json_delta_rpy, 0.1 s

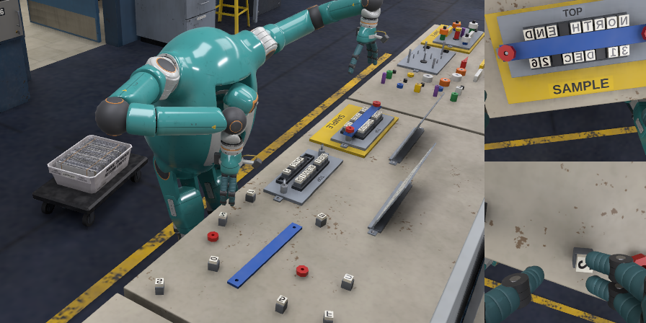R 387 -272 83, -1 0 -100, 61 -79 0, 35, tips 0 -27 146, 12 25 147, -12 25 146. L 276 517 248, 1 0 -100, 3 -100 0, 126, tips 0 75 145, 12 -74 147, -12 -74 147. Base. Camera 1284 -1199 954, -58 63 -51, 72 70 4

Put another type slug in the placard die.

{"right": {"position": {"x": 0.7, "y": -6.3, "z": -8.8}, "rotation": {"roll": 0.1, "pitch": 0.0, "yaw": -1.6}}}
